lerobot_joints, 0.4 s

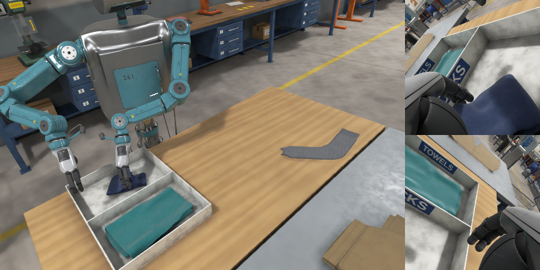R joints 27 69 -41 118 38 -58 49, 449 -342 931, 0 0 -100, 100 0 0, 59, tips 15 10 125, 21 84 126, 4 84 125. L joints 52 -15 -90 69 11 -76 78, 402 -177 845, 0 0 -100, -98 22 0, 96, tips 15 11 123, 21 -102 125, 4 -104 125. Torso joints 370. Base. Camera 1301 -170 1594, -77 29 -57, 41 91 -8
{"right_j1.pos": 27.1, "right_j2.pos": 69.1, "right_j3.pos": -40.7, "right_j4.pos": 117.9, "right_j5.pos": 38.0, "right_j6.pos": -58.0, "right_j7.pos": 49.1, "right_grip.pos": 62, "right_thumb_x.pos": 15.0, "right_thumb_y.pos": 9.7, "right_thumb_z.pos": 124.6, "right_index_x.pos": 21.4, "right_index_y.pos": 84.0, "right_index_z.pos": 125.6, "right_middle_x.pos": 3.9, "right_middle_y.pos": 84.3, "right_middle_z.pos": 125.3, "left_j1.pos": 52.2, "left_j2.pos": -15.1, "left_j3.pos": -89.6, "left_j4.pos": 68.7, "left_j5.pos": 11.2, "left_j6.pos": -76.4, "left_j7.pos": 78.1, "left_grip.pos": 100, "left_thumb_x.pos": 15.4, "left_thumb_y.pos": 10.9, "left_thumb_z.pos": 123.4, "left_index_x.pos": 21.2, "left_index_y.pos": -101.7, "left_index_z.pos": 125.1, "left_middle_x.pos": 4.1, "left_middle_y.pos": -104.4, "left_middle_z.pos": 125.5, "t1.pos": 370.0, "forward.pos": 0.0, "left.pos": 0.0, "turn_left.pos": 0.0}

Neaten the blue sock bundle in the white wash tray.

{"right_j1.pos": 27.1, "right_j2.pos": 69.1, "right_j3.pos": -40.7, "right_j4.pos": 117.9, "right_j5.pos": 38.0, "right_j6.pos": -58.0, "right_j7.pos": 49.1, "right_grip.pos": 62, "right_thumb_x.pos": 15.1, "right_thumb_y.pos": 9.2, "right_thumb_z.pos": 124.6, "right_index_x.pos": 21.4, "right_index_y.pos": 84.4, "right_index_z.pos": 125.6, "right_middle_x.pos": 3.9, "right_middle_y.pos": 83.9, "right_middle_z.pos": 125.3, "left_j1.pos": 52.2, "left_j2.pos": -15.3, "left_j3.pos": -89.5, "left_j4.pos": 68.5, "left_j5.pos": 11.4, "left_j6.pos": -76.6, "left_j7.pos": 78.0, "left_grip.pos": 64, "left_thumb_x.pos": 15.5, "left_thumb_y.pos": -9.5, "left_thumb_z.pos": 124.4, "left_index_x.pos": 21.2, "left_index_y.pos": -81.6, "left_index_z.pos": 125.5, "left_middle_x.pos": 4.2, "left_middle_y.pos": -84.7, "left_middle_z.pos": 125.5, "t1.pos": 370.0, "forward.pos": 0.0, "left.pos": 0.0, "turn_left.pos": 0.0}
